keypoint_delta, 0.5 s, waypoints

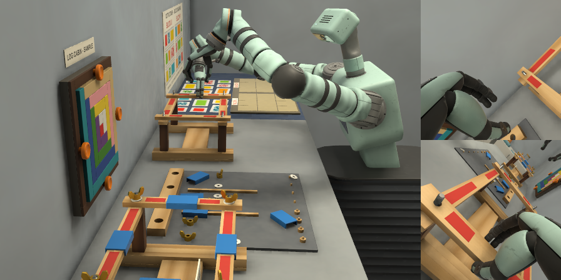R -39 466 1865, -2 100 0, -5 -1 -100, 34, tips 13 16 104, 18 62 105, 3 62 105. L -36 324 1490, 0 100 1, 100 0 -5, 35, tips 13 -16 104, 17 -63 105, 4 -63 105. Base. Camera 625, 0 33 94, 100 0 0

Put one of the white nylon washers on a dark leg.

R500459499501500506500500497t500500500i500500500m500501500 L501500500503500500494500500t500500500i500500500m499500500 B500500500
